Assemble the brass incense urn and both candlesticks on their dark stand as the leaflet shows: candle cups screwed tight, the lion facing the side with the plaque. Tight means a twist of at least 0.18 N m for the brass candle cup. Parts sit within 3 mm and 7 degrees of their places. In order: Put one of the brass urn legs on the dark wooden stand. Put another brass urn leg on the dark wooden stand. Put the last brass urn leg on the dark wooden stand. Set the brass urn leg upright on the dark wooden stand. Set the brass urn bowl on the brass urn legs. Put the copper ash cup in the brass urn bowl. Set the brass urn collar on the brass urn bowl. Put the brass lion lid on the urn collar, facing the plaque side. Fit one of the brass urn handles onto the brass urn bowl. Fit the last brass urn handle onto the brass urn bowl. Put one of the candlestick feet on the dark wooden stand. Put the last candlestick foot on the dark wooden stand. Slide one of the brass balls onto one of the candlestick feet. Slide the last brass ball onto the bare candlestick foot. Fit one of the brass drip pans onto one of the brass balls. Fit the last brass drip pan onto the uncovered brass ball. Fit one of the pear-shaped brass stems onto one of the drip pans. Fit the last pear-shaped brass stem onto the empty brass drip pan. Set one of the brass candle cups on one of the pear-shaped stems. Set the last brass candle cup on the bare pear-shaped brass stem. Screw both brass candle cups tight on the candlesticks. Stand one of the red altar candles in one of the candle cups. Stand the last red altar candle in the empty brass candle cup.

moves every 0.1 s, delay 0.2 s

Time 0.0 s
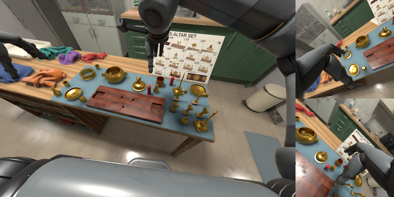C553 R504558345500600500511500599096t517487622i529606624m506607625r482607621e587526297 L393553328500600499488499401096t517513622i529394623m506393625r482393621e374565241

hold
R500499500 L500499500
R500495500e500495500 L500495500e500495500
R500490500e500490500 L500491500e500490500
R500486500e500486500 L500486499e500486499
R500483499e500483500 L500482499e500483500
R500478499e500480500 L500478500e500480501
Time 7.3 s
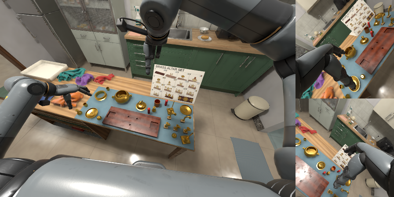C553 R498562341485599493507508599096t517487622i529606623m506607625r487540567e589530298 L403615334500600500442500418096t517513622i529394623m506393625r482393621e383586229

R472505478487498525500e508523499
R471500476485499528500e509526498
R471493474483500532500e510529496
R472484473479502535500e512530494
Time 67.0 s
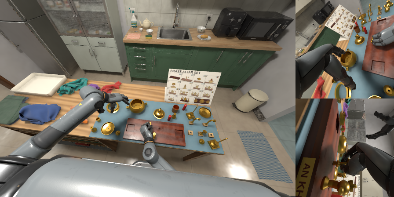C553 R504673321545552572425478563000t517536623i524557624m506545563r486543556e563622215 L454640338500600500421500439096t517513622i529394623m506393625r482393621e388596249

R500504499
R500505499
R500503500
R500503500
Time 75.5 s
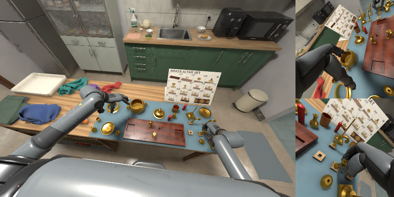C553 R603675309500600500512500599017t517529623i525562625m506562625r487540567e590607198 L454640338500600500421500439096t517513622i529394623m506393625r482393621e388596249

R500497500i500494498m500494497r500500497
R500494500t501512496m500493497r500500497
R500489501r500500497
R500485500r500500497
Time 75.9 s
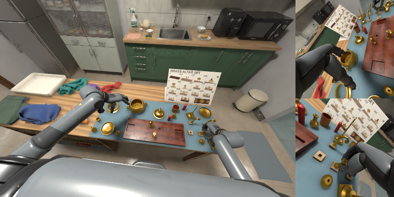C553 R602674309500600500512500599014t517532623i525563624m506563625r487540563e590607198 L454640338500600500421500439096t517513622i529394623m506393625r482393621e388596249

R500484500
R500487500499500500500t502514496i499493498m500492497r500500497
R500493500t502516496i499492498m500491497
Rt502518494i499491497m500490496r500501497
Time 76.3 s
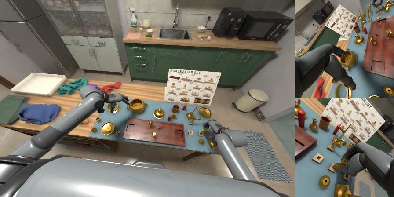C553 R603668309501600499512500599014t516532623i525563624m506563624r487540559e591605197 L454640338500600500421500439096t517513622i529394623m506393625r482393621e388596249

hold
Rr500501499
Rt503517494r500501499
hold
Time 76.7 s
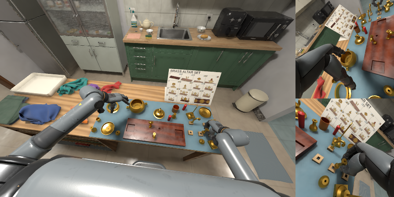C553 R603668309501600499512501599013t516533623i525562624m506563625r487541557e592605197 L454640338500600500421500439096t517513622i529394623m506393625r482393621e388596249

R498499500
R491497501500498500500
R481495502500496500500
R466492504500493500500
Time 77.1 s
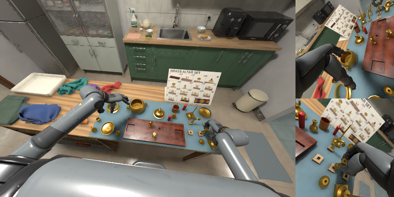C553 R600667309501600499510501599013t517533623i525562624m506563624r487542556e591605197 L454640338500600500421500439096t517513622i529394623m506393625r482393621e388596249

R453490506500491500500
R445491507500489501500
R441493507500488501500
R441496507500488501500
